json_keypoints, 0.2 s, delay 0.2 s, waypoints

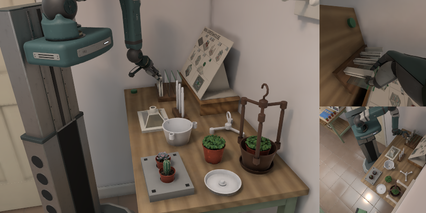R 189 511 126, 56 29 -77, -47 88 0, 12, tips 15 28 124, 15 67 125, 6 44 74. Base. Camera 777 -799 652, -37 82 -43, 92 39 -5
{"arm": {"points": [121.8, 475.4, 218.9, 196.4, 496.6, 125.9, 181.5, 524.8, 125.9], "thumb": [14.9, 28.3, 124.2], "index": [15.4, 66.8, 125.3], "middle": [6.2, 43.6, 74.0]}, "base": [0.0, 0.0, 0.000]}

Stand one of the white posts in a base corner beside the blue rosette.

{"arm": {"points": [121.4, 475.8, 219.7, 194.3, 500.0, 126.6, 182.4, 522.4, 126.6], "thumb": [14.9, 31.4, 124.3], "index": [15.4, 60.5, 125.4], "middle": [6.0, 43.8, 73.5]}, "base": [-0.2, 0.0, 0.000]}
